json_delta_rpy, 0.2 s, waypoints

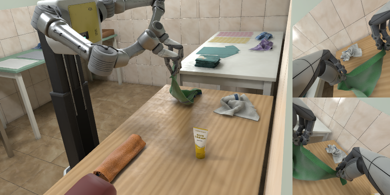R 574 116 244, 4 9 -99, 93 36 7, 0, tips 17 42 135, 26 57 137, 9 55 135, -11 51 131. L 526 284 248, 9 -5 -99, -97 -23 -7, 0, tips 17 -40 135, 26 -56 136, 7 -54 136, -11 -51 131. Base. Camera 1066 -1055 686, -46 79 -42, 88 46 -9

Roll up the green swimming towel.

{"right": {"position": {"x": 12.6, "y": -15.2, "z": 27.0}, "rotation": {"roll": -0.1, "pitch": 0.1, "yaw": -1.5}, "thumb": {"thumb_x": 6.5, "thumb_y": 45.2, "thumb_z": -25.6}, "index": {"index_x": -7.8, "index_y": -28.1, "index_z": -14.1}, "middle": {"middle_x": -3.7, "middle_y": -13.5, "middle_z": -7.0}, "ring": {"ring_x": 0.0, "ring_y": -0.3, "ring_z": 0.0}}, "left": {"position": {"x": 17.7, "y": -15.2, "z": 26.9}, "rotation": {"roll": 0.0, "pitch": -0.4, "yaw": -1.5}, "thumb": {"thumb_x": 6.2, "thumb_y": -44.3, "thumb_z": -24.6}, "index": {"index_x": -8.0, "index_y": 24.9, "index_z": -13.0}, "middle": {"middle_x": -1.7, "middle_y": 15.0, "middle_z": -9.0}}}
